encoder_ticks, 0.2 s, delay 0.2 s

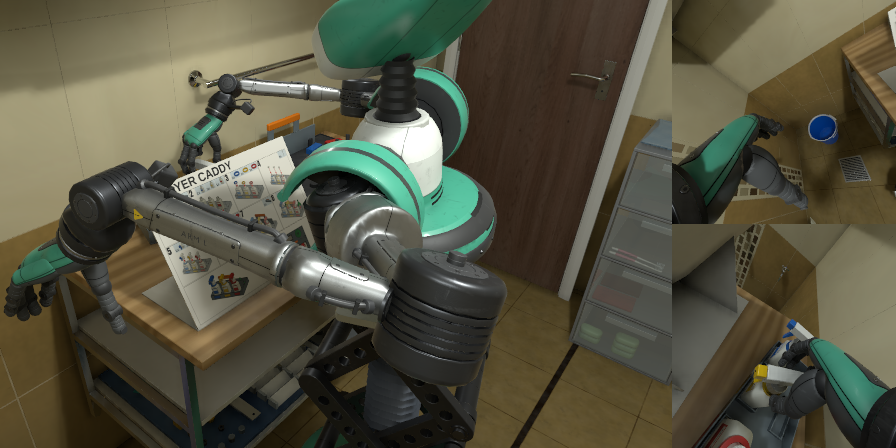R joints 75 53 -70 70 106 -67 -52, 578 -279 161, -2 0 -100, 46 89 -1, 47, tips 14 17 124, 24 78 125, 6 82 125, -10 40 63, -22 39 57. L joints 75 132 -56 132 109 -59 6, 301 438 335, -1 0 -100, -100 0 1, 96, tips 15 12 123, 21 -106 124, 4 -106 125, -12 -107 122, -28 -104 102. Torso joints 295. Base. Camera -162 834 797, 27 -81 -52, -94 -34 4
2901,2649,1257,2849,3256,1284,1452,47,14,17,124,24,78,125,6,82,125,-10,40,63,-22,39,57,2899,3547,1412,3551,3286,1380,2116,96,15,12,123,21,-106,124,4,-106,125,-12,-107,122,-28,-104,102,295,0,0,2048

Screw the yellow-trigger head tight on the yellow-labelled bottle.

2917,2586,1274,2740,3289,1176,1284,44,15,17,124,24,77,125,6,77,125,-10,40,66,-22,39,59,2899,3547,1412,3551,3286,1380,2116,96,15,12,123,21,-106,124,4,-106,125,-12,-107,122,-28,-104,102,295,0,0,2048
